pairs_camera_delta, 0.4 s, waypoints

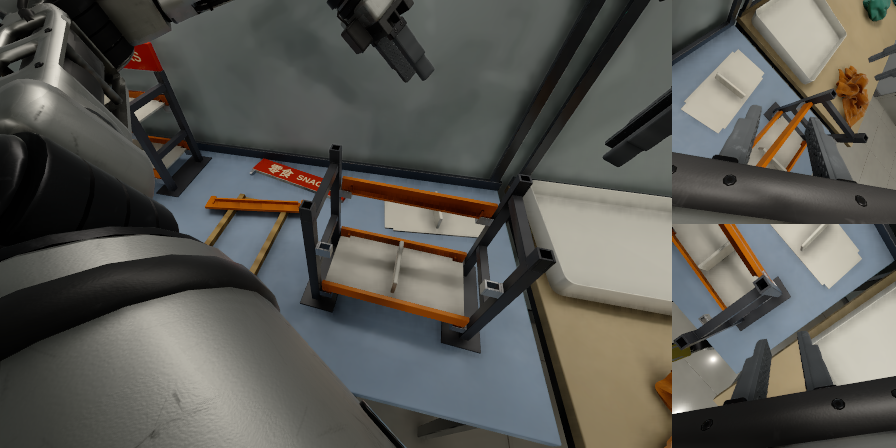R 347 -94 330, -18 53 83, 60 -61 52, 28. L 119 -233 412, 72 54 44, 24 41 -88, 46. Base. Head 45 49. Camera 532, 0 -66 -75

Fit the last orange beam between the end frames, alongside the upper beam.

R: position x=+0 y=+0 z=+0 | L: position x=-118 y=+54 z=+94 rotation rx=+4.8 ry=-10.3 rz=+20.5 | base forward=+0 left=+0 turn_left=+0.0
